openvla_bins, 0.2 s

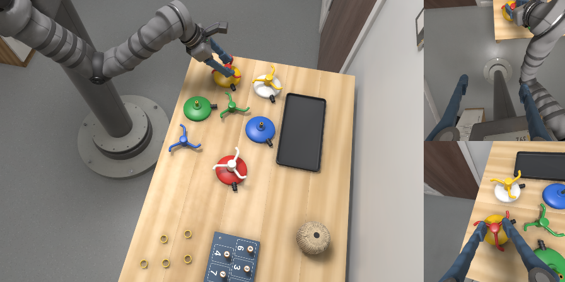R 49 -239 1021, 59 30 75, 10 89 -44, 38. L -202 -502 858, 3 44 90, -44 81 -38, 124. Camera 874, -3 -44 -90

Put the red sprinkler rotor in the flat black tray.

128 128 128 128 128 128 26 128 128 128 128 128 128 255
